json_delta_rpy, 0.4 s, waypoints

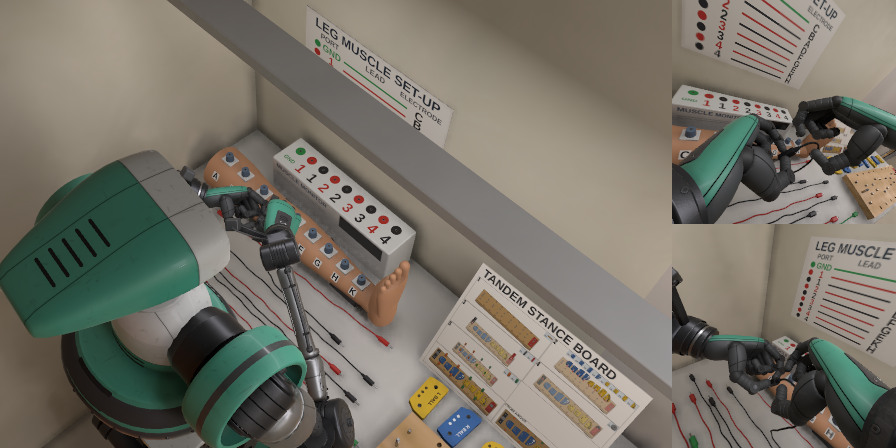R 342 151 1099, 0 51 -86, 87 42 25, 11, tips 17 29 106, 18 65 108, 6 43 74, -10 40 66, -22 39 60. L 344 163 1070, 1 -90 -43, -100 -1 0, 1, tips 18 -35 106, 19 -56 108, 6 -45 62, -10 -43 56, -22 -42 51. Base. Camera -256 -584 2420, 44 38 -81, 71 -70 6

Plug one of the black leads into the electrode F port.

{"right": {"position": {"x": 1.8, "y": 11.9, "z": -21.3}, "rotation": {"roll": 1.3, "pitch": 0.9, "yaw": -2.0}, "grip": 0.09, "thumb": {"thumb_x": 0.0, "thumb_y": 2.0, "thumb_z": 0.0}, "index": {"index_x": 0.0, "index_y": -3.0, "index_z": 0.0}, "middle": {"middle_x": 0.0, "middle_y": 0.0, "middle_z": 0.1}, "ring": {"ring_x": 0.0, "ring_y": -0.1, "ring_z": -0.6}, "little": {"little_x": 0.2, "little_y": 0.0, "little_z": 0.1}}, "left": {"position": {"x": 0.0, "y": 0.1, "z": 0.0}, "thumb": {"thumb_x": 0.0, "thumb_y": -9.0, "thumb_z": -4.0}, "index": {"index_x": 1.3, "index_y": 9.0, "index_z": -6.0}, "middle": {"middle_x": 0.0, "middle_y": 0.4, "middle_z": 0.3}, "ring": {"ring_x": -0.2, "ring_y": -0.3, "ring_z": -0.1}, "little": {"little_x": 0.4, "little_y": 0.0, "little_z": -0.1}}}
